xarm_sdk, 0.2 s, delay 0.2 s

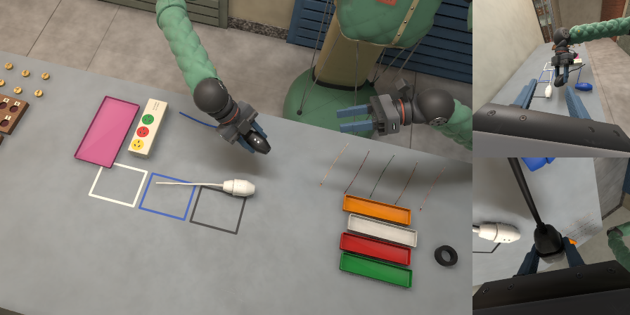R 732 -392 140, 13 65 -75, -81 50 29, 44. L 714 -189 300, 20 -94 -28, -89 -5 -46, 56. Camera 1228 -395 1112, -41 -4 -91, -17 98 3
right.set_servo_cartesian([731.6, -391.7, 139.7, 158.6, 36.2, -134.9])
right.set_gripper_position(343)
left.set_servo_cartesian([714.3, -189.2, 299.7, -121.2, -57.3, -141.1])
left.set_gripper_position(432)

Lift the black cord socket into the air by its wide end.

right.set_servo_cartesian([733.8, -375.5, 159.2, 141.7, 33.5, -155.5])
right.set_gripper_position(265)
left.set_servo_cartesian([713.3, -202.5, 298.4, -120.2, -54.1, -143.1])
